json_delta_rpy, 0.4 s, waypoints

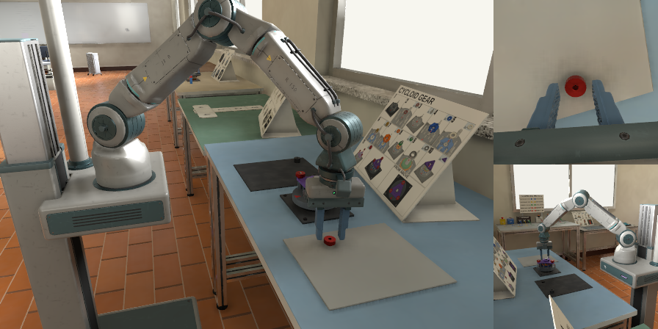R 492 -373 31, 0 0 -100, -97 26 0, 37. Base. Camera 150 -957 441, 24 90 -36, 96 -26 -1

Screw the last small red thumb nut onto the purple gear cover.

{"arm": {"position": {"x": 0.0, "y": -0.2, "z": -11.7}, "rotation": {"roll": -0.1, "pitch": -0.1, "yaw": 0.0}}}
